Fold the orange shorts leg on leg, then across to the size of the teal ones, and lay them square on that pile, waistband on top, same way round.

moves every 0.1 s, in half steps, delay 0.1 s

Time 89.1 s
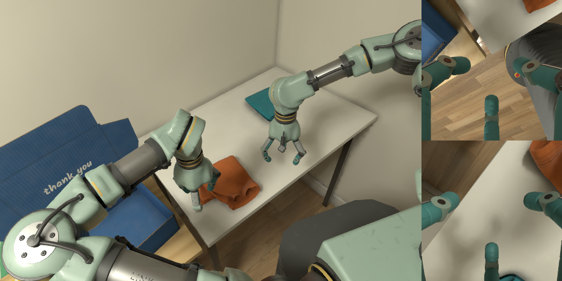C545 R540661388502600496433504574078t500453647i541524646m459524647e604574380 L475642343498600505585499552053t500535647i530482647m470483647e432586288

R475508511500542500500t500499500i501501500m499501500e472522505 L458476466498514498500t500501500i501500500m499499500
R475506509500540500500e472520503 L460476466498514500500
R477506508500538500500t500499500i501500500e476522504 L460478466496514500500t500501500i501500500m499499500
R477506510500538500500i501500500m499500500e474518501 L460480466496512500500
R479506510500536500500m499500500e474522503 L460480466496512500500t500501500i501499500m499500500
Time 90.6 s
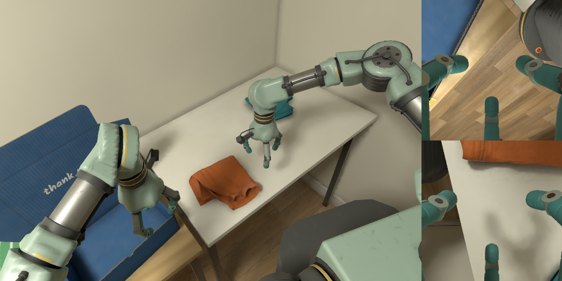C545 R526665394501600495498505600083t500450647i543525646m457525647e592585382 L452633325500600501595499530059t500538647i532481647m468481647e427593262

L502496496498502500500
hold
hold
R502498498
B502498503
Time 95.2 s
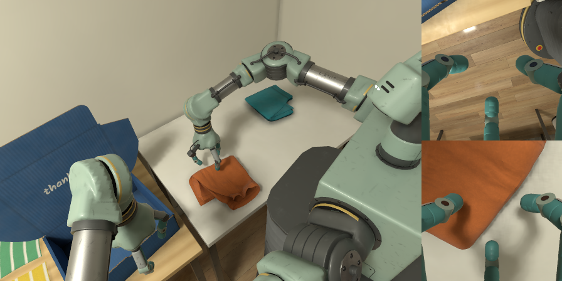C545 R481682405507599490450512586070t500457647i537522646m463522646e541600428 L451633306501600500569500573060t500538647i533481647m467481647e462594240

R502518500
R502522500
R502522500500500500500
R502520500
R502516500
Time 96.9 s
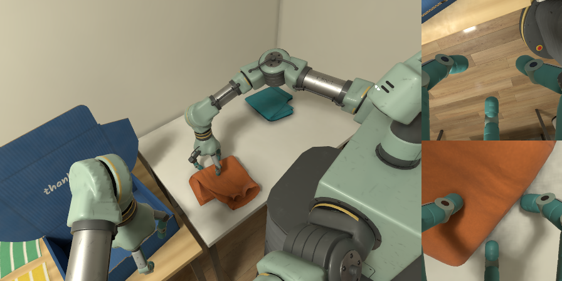C545 R480690405507599490450512586070t500457647i537522646m463522646e540605428 L451633306501600500569500573060t500538647i533481647m467481647e462594240

R504502500
R504504500
R504506500
R504508500
R504508498
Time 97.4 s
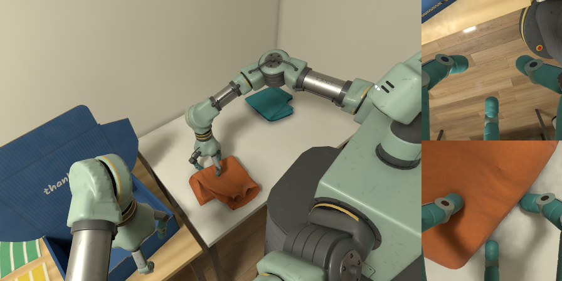C545 R480691405507599490450512586070t500457647i537522646m463522646e540606428 L451633306501600500569500573060t500538647i533481647m467481647e462594240

R504508498
hold
Ri501500501
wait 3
Rt500501500i499499501m501499500
R506506497t500508499i491494499m510494499
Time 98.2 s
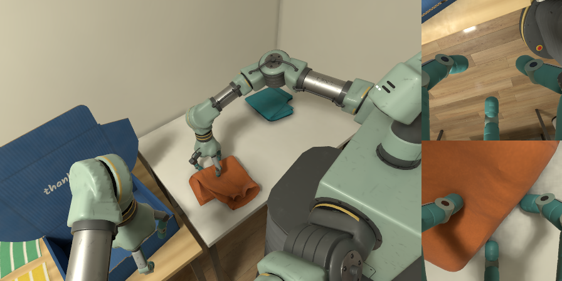C545 R480691405506599490450511586070t500457647i536522646m462522646e540607428 L451633306501600500569500573060t500538647i533481647m467481647e462594240

R506504495t500516496i481489495m519489495
R508504495t500527492i469481487m531482487
Rt500532487i465480480m535480480
R506502497t500521493i479488490m521488490
R506502497t500510497i491495497m509495497
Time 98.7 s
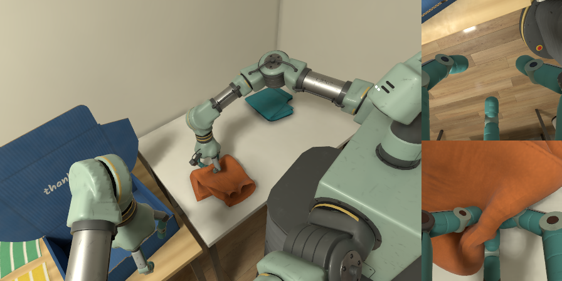C545 R481692404507599490450512586011t500481640i509505636m490506636e540607428 L451633306501600500569500573060t500538647i533481647m467481647e462594240

R506502495t500501501i500501503m499500503
R508502495t500492504i512507507m488506507
Rt500488504i518510508m483509508
R508502495t500461506i500499502m501498502
R507504493t500475505i479487489m521487488
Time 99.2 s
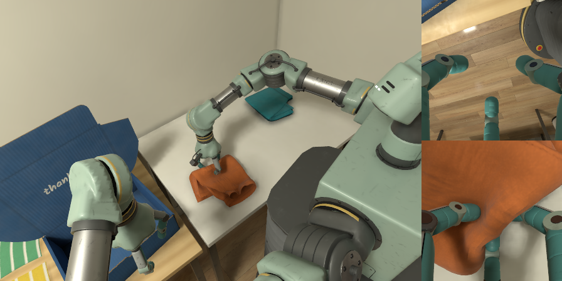C545 R481692404507599490450512586033t500475644i521513645m479513645e540607428 L451633306501600500569500573060t500538647i533481647m467481647e462594240

Rt500499500i463478473m537478473
R507506493t500520494i468482475m531482475
R506502495t500497499i510509509m489509510
R506502497t500509498i498507505m501507506
R504502498t500520494i484498493m515498494
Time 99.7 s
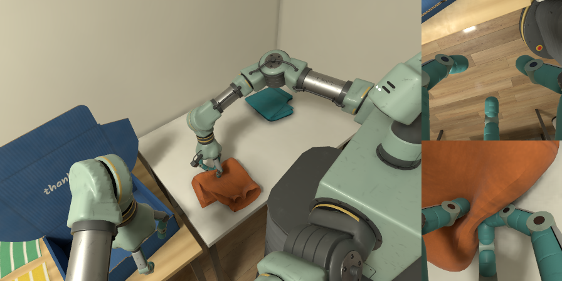C545 R482692402507599490450513586018t500463645i507500641m493500640e540607428 L451633306501600500569500573060t500538647i533481647m467481647e462594240

R506504495t500533487i471485475m529485475
R506504497t500528487i472485475m528485475
Rt500519492i473488479m527489479
R506502497t500520491i472488477m528488477
Rt500520490i471487476m529488475
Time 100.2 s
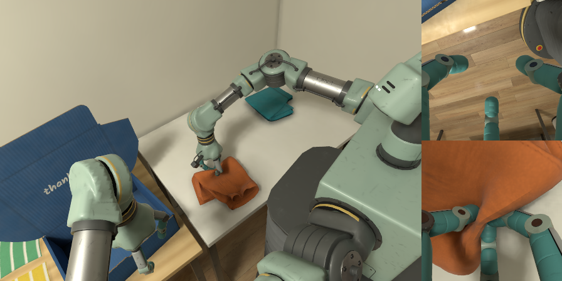C545 R482692402507599490450512586005t500478642i505499641m495499641e540606428 L451633306501600500569500573060t500538647i533481647m467481647e462594240

R508504495t500522489i470487474m530487473
R508504495m531487473
R507504493i470486473
R507502493i469486473
Rm531486472
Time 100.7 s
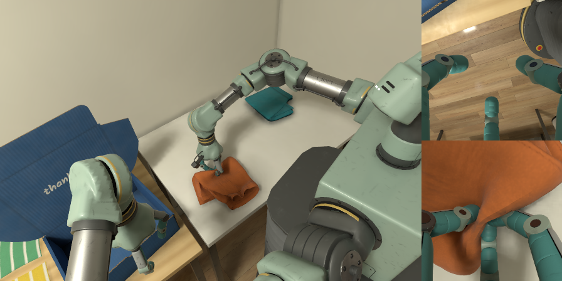C545 R483692401507599490450512586005t500478643i505499642m495499642e540606428 L451633306501600500569500573060t500538647i533481647m467481647e462594240

R507504493t500522488i469486472
Rm532486471
R507504493t500523488
hold
R506502495
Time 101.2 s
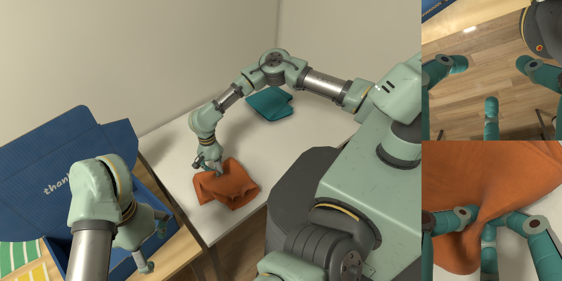C545 R483692400507599490450512586005t500478643i504499642m495498642e540606428 L451633306501600500569500573060t500538647i533481647m467481647e462594240

hold
R506504495
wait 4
R504498498
R506492497498500498500
R506484495
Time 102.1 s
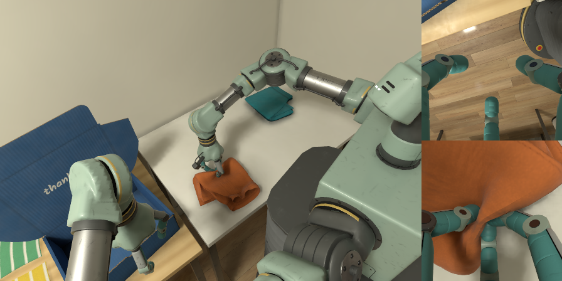C545 R483692400507599490450512586005t500478643i504499642m495498643e540605428 L451633306501600500569500573060t500538647i533481647m467481647e462594240

R506478495496500496500i468486471
R506472495
R506470495496500496500
R505468493t500523487
R507466493496500496500m533486470
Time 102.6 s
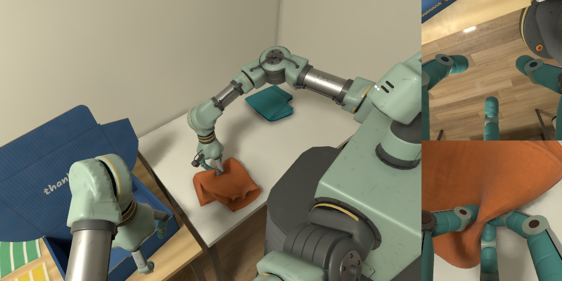C545 R484688399509599488450515586005t500478643i504498643m495498643e541603428 L451633306501600500569500573060t500538647i533481647m467481647e462594240

R507464491
R509462491496500498500
R509460489
R509458489498500498500
R511456487498500498500
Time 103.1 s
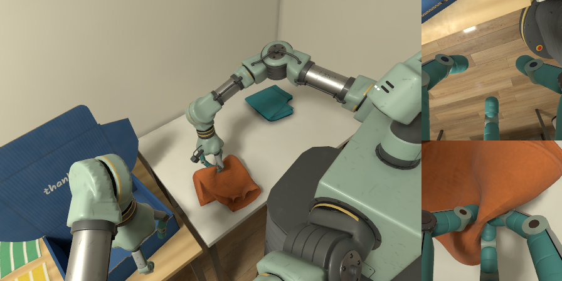C545 R485681397510598485451518585005t500478643i504498643m495498643e542599429 L451633306501600500569500573060t500538647i533481647m467481647e462594240

R510456485
R512454483498500498500
R512452485498500498500
R513452487
R511450489498500498500
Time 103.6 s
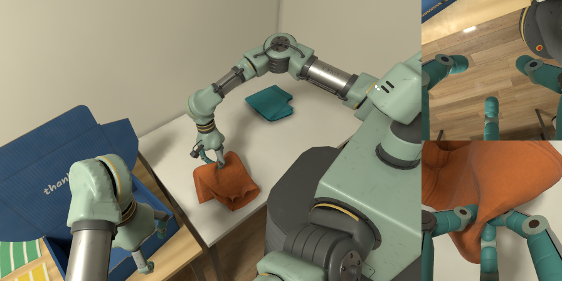C545 R487672394512598484451519585005t500478643i504498643m495498643e543593428 L451633306501600500569500573060t500538647i533481647m467481647e462594240

R511448489
R511442491
R513440493
R513436493
R514438495
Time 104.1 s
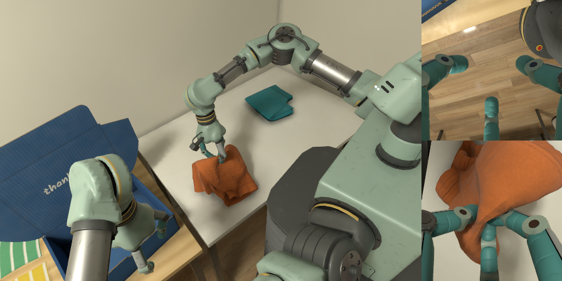C545 R488662392512598483451521585005t500478643i504498643m495498643e545586427 L451633306501600500569500573060t500538647i533481647m467481647e462594240

R512440495
R512446497
R514454501
R514462503500496500500e509496505
R515468507500492500500e507506511
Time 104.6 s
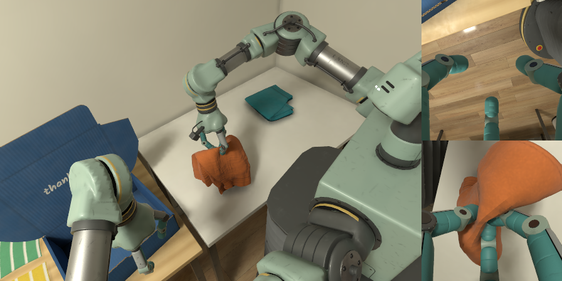C545 R490650391512598483451521585005t500478643i504498643m495498643e548578426 L451633306501600500569500573060t500538647i533481647m467481647e462594240

R515472508500488500500
R515476512500488500500
R516478514500488500500
R518478518500488500500
R518478520500488500500
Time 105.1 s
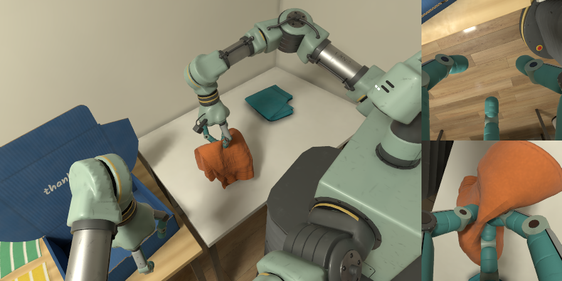C545 R493645393513598485445520581005t500478643i504498643m495498643e550578428 L451633306501600500569500573060t500538647i533481647m467481647e462594240

R518480522500488500500
R517484524500488500500
R517486526500490500500
R517486528500490500500
R517488526500490500500
